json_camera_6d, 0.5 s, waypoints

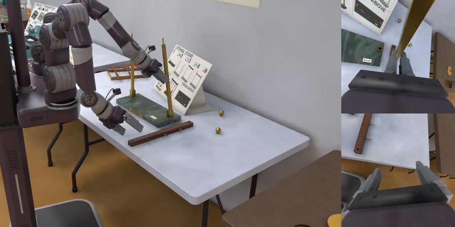R -154 62 1477, 63 54 56, 73 -15 -67, 94. L -27 -156 1790, 66 57 49, 61 -2 -79, 13. Base. Camera 1622, 3 -91 -42
{"right": {"position": [-0.154, 0.062, 1.477], "rotation": [0.281, -0.829, 0.483, 0.726, -0.146, -0.672], "gripper": 0.094}, "left": {"position": [-0.027, -0.156, 1.790], "rotation": [0.444, -0.821, 0.359, 0.608, -0.018, -0.794], "gripper": 0.013}, "base": [0.000, 0.000, 0.000]}

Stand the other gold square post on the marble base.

{"right": {"position": [-0.155, 0.061, 1.478], "rotation": [0.281, -0.827, 0.487, 0.725, -0.149, -0.672], "gripper": 0.094}, "left": {"position": [-0.008, -0.189, 1.817], "rotation": [0.535, -0.841, 0.082, 0.631, 0.334, -0.700], "gripper": 0.000}, "base": [0.000, 0.000, 0.000]}
